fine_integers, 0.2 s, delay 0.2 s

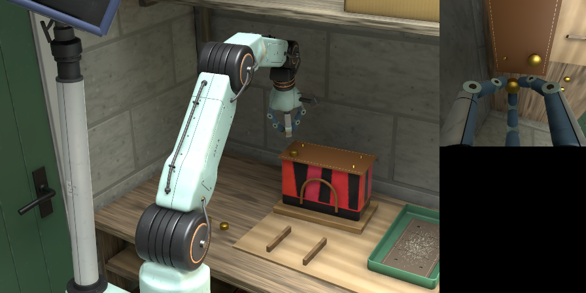R 638 107 247, 21 5 -98, -88 44 -17, 21, tips 0 -19 145, 16 9 145, -16 9 145. Base. Camera -788 -693 990, 73 53 -44, 57 -82 -5
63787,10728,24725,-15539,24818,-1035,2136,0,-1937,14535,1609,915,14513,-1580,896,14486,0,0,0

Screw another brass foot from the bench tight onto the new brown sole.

67038,7518,24529,-20069,22888,-991,665,0,-1058,14173,469,250,13957,-417,236,13933,2,-1,0
